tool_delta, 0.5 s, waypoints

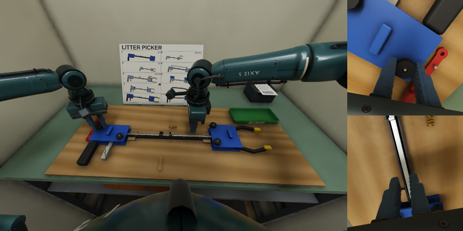R 73 360 322, 1 100 -1, 4 1 100, 14. L -299 384 349, 0 100 -1, -96 0 -28, 25. Base. Head 2 43. Camera 441, 0 68 73, 100 0 0

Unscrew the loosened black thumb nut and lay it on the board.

R500500500500500499500 L500500500500500477476 B500500500
